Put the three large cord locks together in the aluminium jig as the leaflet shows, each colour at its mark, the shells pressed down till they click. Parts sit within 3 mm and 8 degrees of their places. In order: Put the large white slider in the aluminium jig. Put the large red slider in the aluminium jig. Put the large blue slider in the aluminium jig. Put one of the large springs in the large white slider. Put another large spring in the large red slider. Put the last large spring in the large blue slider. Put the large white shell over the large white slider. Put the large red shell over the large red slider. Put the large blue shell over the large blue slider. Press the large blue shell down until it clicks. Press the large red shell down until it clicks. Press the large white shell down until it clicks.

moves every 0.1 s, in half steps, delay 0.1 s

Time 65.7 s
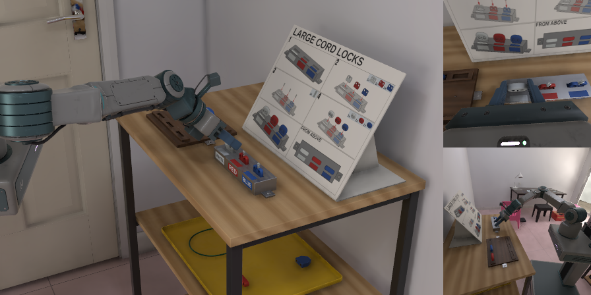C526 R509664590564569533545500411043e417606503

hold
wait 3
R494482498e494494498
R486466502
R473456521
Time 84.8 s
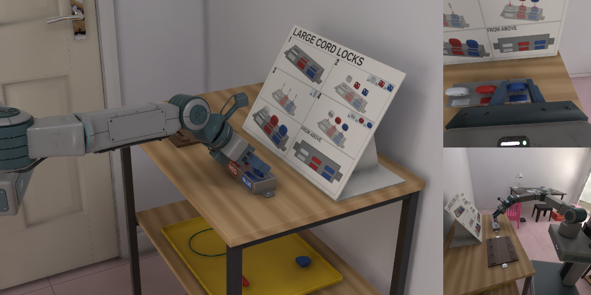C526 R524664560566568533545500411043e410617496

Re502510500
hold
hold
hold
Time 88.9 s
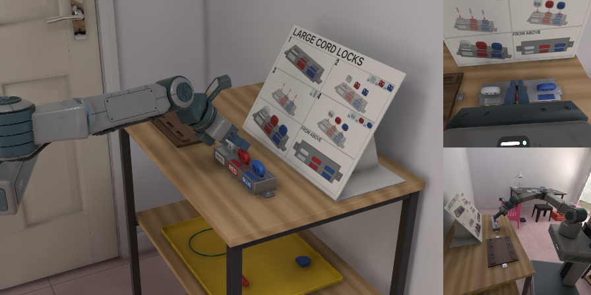C526 R516659575566567534546500411004e411612498

hold
hold
R502512496
R500492502e504490504
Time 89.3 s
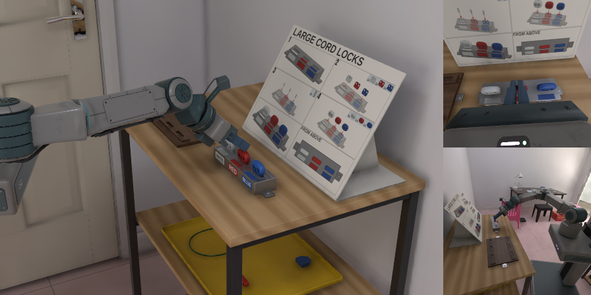C526 R515659575567566534546500411004e411613498

R493478524
R479468545
R471480559498500500500
R471498559
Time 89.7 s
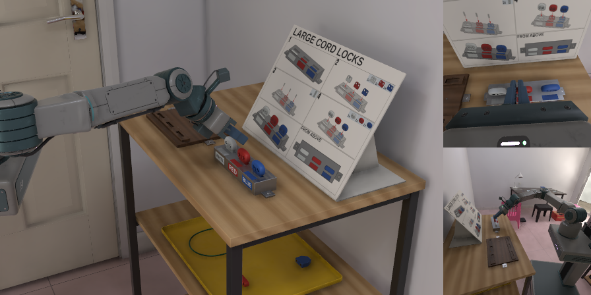C526 R513656579565568533545500411004e412609499

R479514545
R485520528e514518506
R494522514
R498520504
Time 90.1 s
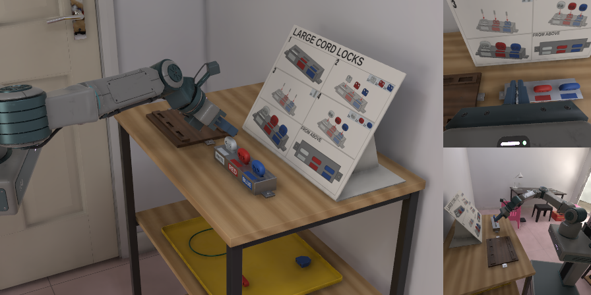C526 R509657589565568533545500411004e416609502

R500520500
R500522498
R500528498
R502532498
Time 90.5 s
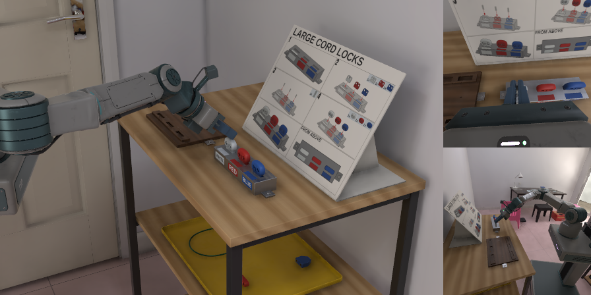C526 R508659590566567534546500411004e416611502

R502532498
hold
hold
R502512498
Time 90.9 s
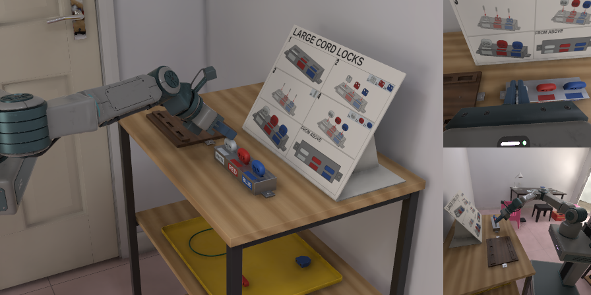C526 R508660590567566534546500411004e416612501

R502490498
R500460498e496468504
R492432496
R476422487
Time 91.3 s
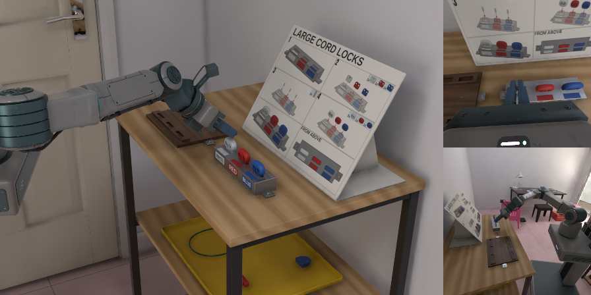C526 R508656590565568533545500411004e415608502

R466424483500500500540
R464436481500500500540e458462485
R466450483500500500540e464476487
R476464487500500500540
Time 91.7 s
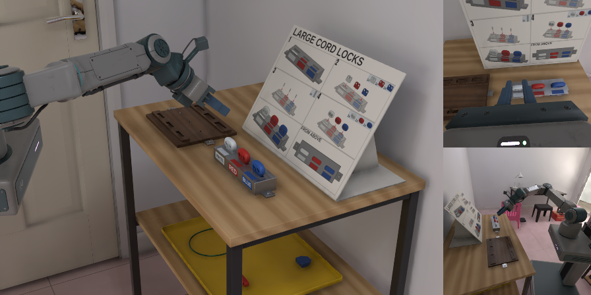C526 R502641587565568533545500411036e408598500

R482474492500500500540
R492486496500500500535
hold
hold
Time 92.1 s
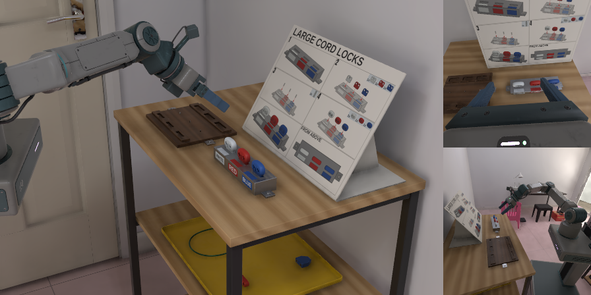C526 R498635585566568533545500411110e403595498

hold
hold
hold
hold
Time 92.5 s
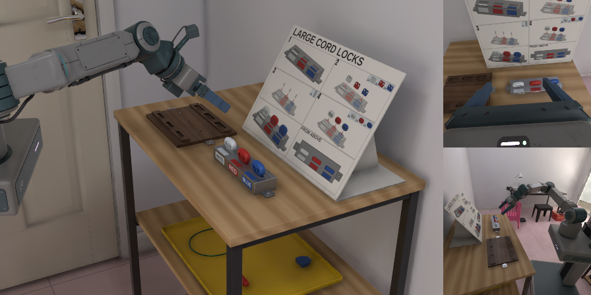C526 R498635584565568533545500411110e403595498

hold
hold
hold
hold
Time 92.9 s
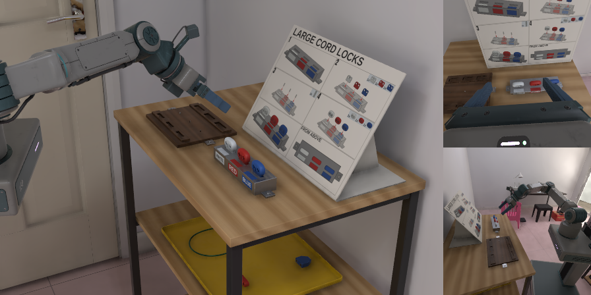C526 R498635585565568533545500411110e403595498

done
